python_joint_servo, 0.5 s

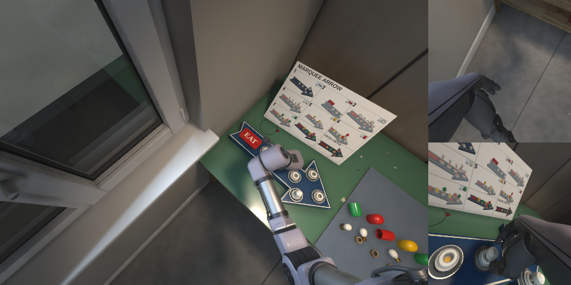R joints -5 -2 89 -39 -86 95, 361 -364 902, 0 0 -100, -2 -100 0, 34, tips 15 22 124, 23 71 125, 5 71 125, -11 40 66, -27 38 60. L joints -34 0 51 6 -32 0, -168 256 660, -79 -9 -61, -61 -3 79, 96, tips 15 12 123, 26 -105 124, 5 -106 125, -16 -106 122, -40 -102 103. Torso joints 646. Base. Camera 214 -15 1733, 35 -10 -93, -27 -96 0
right.servo_j([-0.085, -0.037, 1.545, -0.689, -1.497, 1.658])
right.gripper.move(0.034)
right.move_thumb(0.015, 0.022, 0.124)
right.move_index(0.023, 0.071, 0.125)
right.move_middle(0.005, 0.071, 0.125)
right.move_ring(-0.011, 0.040, 0.066)
right.move_little(-0.027, 0.038, 0.060)
left.servo_j([-0.602, 0.001, 0.885, 0.106, -0.555, -0.005])
left.gripper.move(0.096)
left.move_thumb(0.015, 0.012, 0.123)
left.move_index(0.026, -0.105, 0.124)
left.move_middle(0.005, -0.106, 0.125)
left.move_ring(-0.016, -0.106, 0.122)
left.move_little(-0.040, -0.102, 0.103)
torso.move(0.646)
base.move(0.000, 0.000, 0.000)

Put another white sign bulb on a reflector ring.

right.servo_j([-0.267, 0.155, 1.765, -0.468, -1.625, 1.788])
right.move_thumb(0.014, 0.021, 0.124)
right.move_middle(0.005, 0.072, 0.125)
right.move_ring(-0.012, 0.040, 0.065)
right.move_little(-0.027, 0.038, 0.059)
